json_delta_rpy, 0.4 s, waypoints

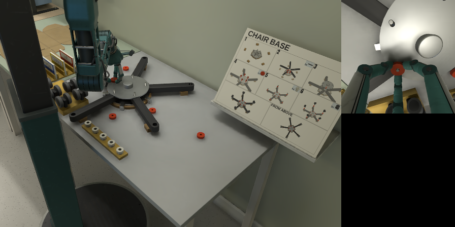R 255 277 849, 1 0 -100, -64 -77 0, 23, tips 0 -21 152, 17 10 152, -17 10 152. Base. Camera -169 -935 1640, 41 67 -61, 87 -50 4

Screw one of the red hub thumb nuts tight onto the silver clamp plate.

{"arm": {"position": {"x": -0.1, "y": -0.1, "z": 0.8}, "rotation": {"roll": -0.3, "pitch": 0.2, "yaw": -10.5}, "grip": 0.14, "thumb": {"thumb_x": 0.0, "thumb_y": 32.9, "thumb_z": -20.7}, "index": {"index_x": -36.0, "index_y": -21.0, "index_z": -29.0}, "middle": {"middle_x": 36.0, "middle_y": -21.0, "middle_z": -29.0}}, "base": {"forward": 0.1, "left": 0.0, "turn_left": 0.0}}
